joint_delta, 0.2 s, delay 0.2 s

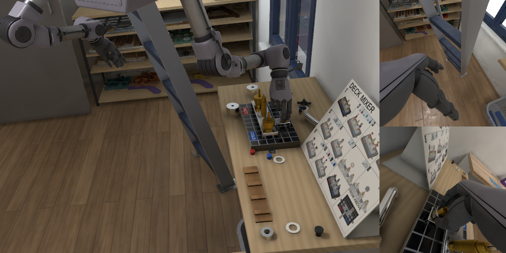R joints 2 13 74 -9 -106 143, 301 -452 87, 1 0 -100, -83 -55 -1, 25, tips 14 26 124, 22 66 125, 5 66 125, -12 42 56, -28 40 51. L joints -61 5 139 3 -49 58, 158 251 219, 9 -53 -84, -70 -63 32, 96, tips 15 12 123, 26 -105 124, 5 -106 125, -16 -106 122, -40 -102 103. Torso joints 734. Base. Camera -828 -941 867, 63 54 -56, 60 -80 -10

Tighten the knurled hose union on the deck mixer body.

R546529452623442665485t504518495i499492498m500492497r500500500l500499500 L501499500500499498500 B500500500
